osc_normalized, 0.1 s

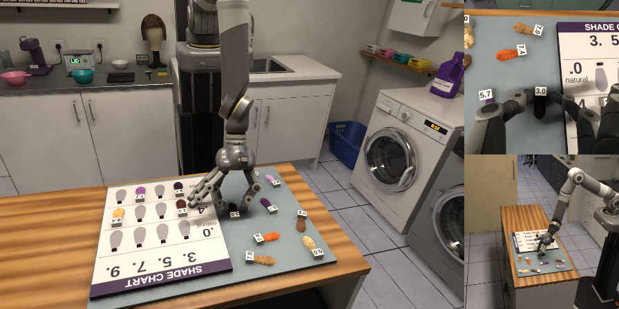R 626 -20 61, 39 -8 -92, -11 -99 5, 33, tips 0 -29 176, 30 125 157, 0 27 179, -30 124 157. Base. Camera 1218 -208 617, -81 24 -53, 26 97 4

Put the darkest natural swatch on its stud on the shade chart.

[0.011, -0.003, -0.046, 0.000, 0.000, 0.000, 0.57, 0.000, 0.000, 0.000, 0.000, 0.000, 0.000, 0.000, 0.000, 0.000, 0.000, 0.000, 0.000, 0.000, 0.000, 0.000]
